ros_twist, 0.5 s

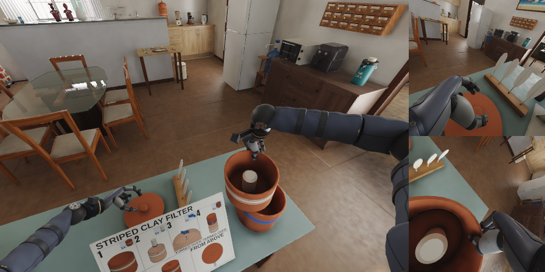R 517 -310 308, -33 -32 -89, 92 12 -38, 0, tips 28 45 120, 19 59 128, 4 47 122, -12 46 119, -27 48 109. L 549 198 99, -16 -75 -64, -98 21 0, 56, tips 15 -12 124, 24 -83 125, 6 -83 125, -10 -40 66, -21 -39 60. Base. Head -12 41. Camera 134 -18 800, 73 -16 -66, -21 -98 0

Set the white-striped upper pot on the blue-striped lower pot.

right_twist: {linear: {x: 0.000, y: 0.000, z: 0.000}, angular: {x: 0.00, y: 0.00, z: 0.00}}
right_gripper: {position: 0.000}
right_thumb: {thumb_x: -0.002, thumb_y: -0.002, thumb_z: 0.002}
right_index: {index_x: 0.000, index_y: -0.001, index_z: -0.001}
right_middle: {middle_x: 0.000, middle_y: -0.004, middle_z: -0.002}
right_ring: {ring_x: 0.000, ring_y: 0.000, ring_z: 0.000}
right_little: {little_x: 0.000, little_y: 0.000, little_z: 0.000}
left_twist: {linear: {x: -0.004, y: -0.008, z: 0.061}, angular: {x: 0.02, y: -0.01, z: 0.00}}
left_gripper: {position: 0.046}
left_thumb: {thumb_x: 0.000, thumb_y: -0.010, thumb_z: 0.000}
left_index: {index_x: 0.000, index_y: 0.010, index_z: 0.000}
left_middle: {middle_x: 0.000, middle_y: 0.010, middle_z: 0.000}
left_ring: {ring_x: 0.000, ring_y: 0.000, ring_z: 0.000}
left_little: {little_x: 0.000, little_y: 0.000, little_z: 0.000}
cmd_vel: {linear: {x: 0.000, y: 0.000}, angular: {z: 0.000}}
head: {pan: 0.00, tilt: 0.00}
